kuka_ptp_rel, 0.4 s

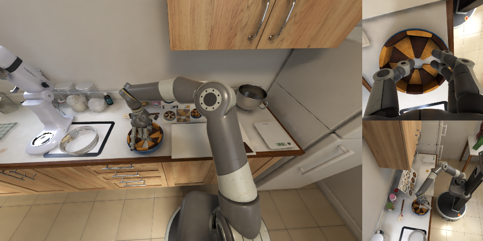R joints -19 44 52 83 -60 91 -131, 422 458 93, -7 -10 -99, -100 3 6, 39, tips 0 -32 176, 30 30 178, 0 30 178, -30 124 157. Torso joints 740. Base. Head 11 47. Camera 19 172 695, 67 13 -73, 18 -98 0

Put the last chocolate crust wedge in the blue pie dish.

PTP_REL {A1 13.04, A2 -10.05, A3 -0.32, A4 14.61, A5 13.73, A6 -12.71, A7 32.74}
GRIP(38.5)
